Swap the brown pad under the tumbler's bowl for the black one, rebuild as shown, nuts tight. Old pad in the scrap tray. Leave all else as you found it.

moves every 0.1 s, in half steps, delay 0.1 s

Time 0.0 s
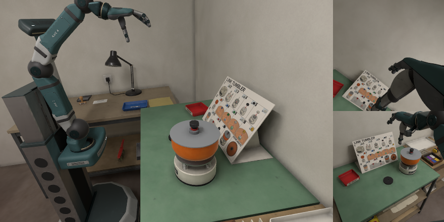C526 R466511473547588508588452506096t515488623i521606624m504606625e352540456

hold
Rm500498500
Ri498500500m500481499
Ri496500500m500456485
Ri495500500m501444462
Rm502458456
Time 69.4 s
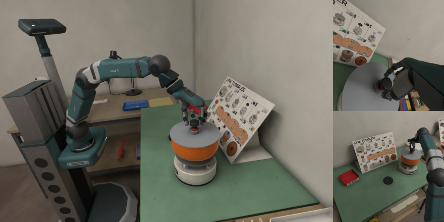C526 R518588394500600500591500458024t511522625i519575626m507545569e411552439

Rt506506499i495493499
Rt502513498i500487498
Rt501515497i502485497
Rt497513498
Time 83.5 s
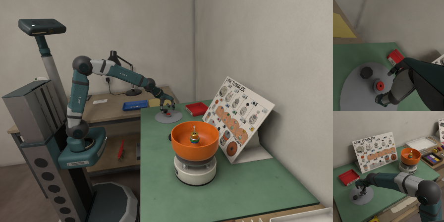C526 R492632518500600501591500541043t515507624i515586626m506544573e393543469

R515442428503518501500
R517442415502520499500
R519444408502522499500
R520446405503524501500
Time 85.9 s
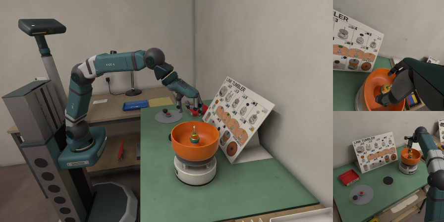C526 R516583401506599510585501447042t515508625i515586626m507544574e408550441

R505516463499506498500
R502516480
R499512492500502500500
hold
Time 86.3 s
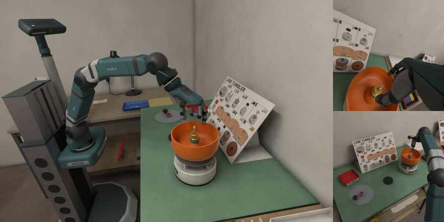C526 R518586394507599510583500444042t515508625i515586626m507544574e409551439

hold
hold
R500518500t500509500i500490500
R502538499t500504500i500496500
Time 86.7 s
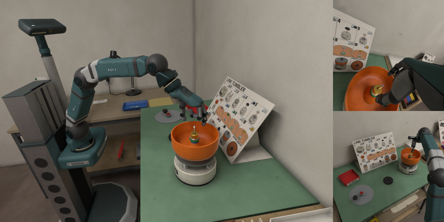C526 R518587394507599510583500444040t515510625i515584626m507544574e409551439

R502554499i500497500
R500556500t500503500i500496500
R500544500t500503500
R500526500t500503500
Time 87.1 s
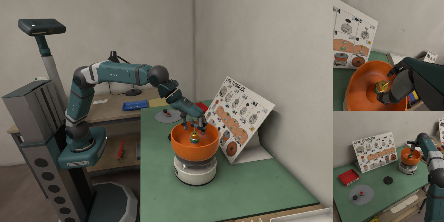C526 R518598394507599510583500444031t515515625i515577626m507544574e408550439

R500512500t500503499i500496499
Rt501510498i501490498m500500498
Rt500501500i500501500m499500500
R500500500
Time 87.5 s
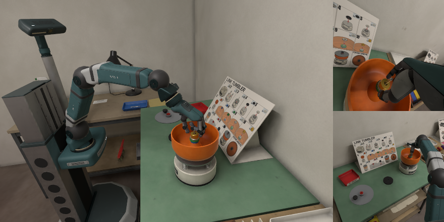C526 R518599394507599510583500444021t516521623i516570625m506544573e408550439

Rt499502501i499498501m500500501
Ri500496500
Ri500494500
Rt500505500i500494500
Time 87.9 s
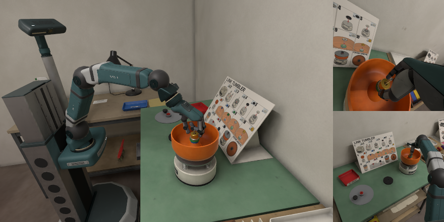C526 R518599394507599510583500444020t515522624i515570625m506544574e408550439

Rt500505500
Ri500499500
Rt500504500
Ri500494499
Rt500508498i501487497m500500498
Rt501513496i502482495m500500497
